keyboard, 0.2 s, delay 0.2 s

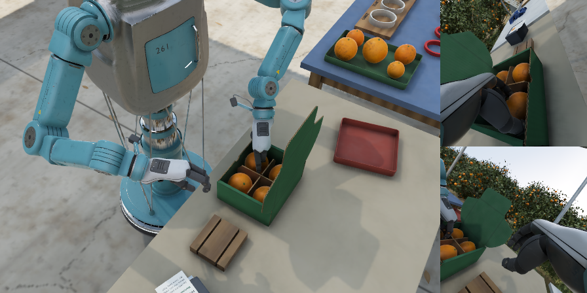R -50 800 570, 57 82 2, 80 -55 -23, 27, tips 15 26 124, 24 68 125, 6 68 125. L 118 953 780, 0 100 0, -5 0 100, 43, tips 15 -8 124, 15 -86 125, 6 -45 63. Base. Camera 1812, 0 75 66, 100 -1 0

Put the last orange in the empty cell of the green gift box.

R> d23 r36 s6 i6 e1 j3 z5 L> r14 z5 thumb 0 3 0 index 0 -2 0 middle 0 1 1
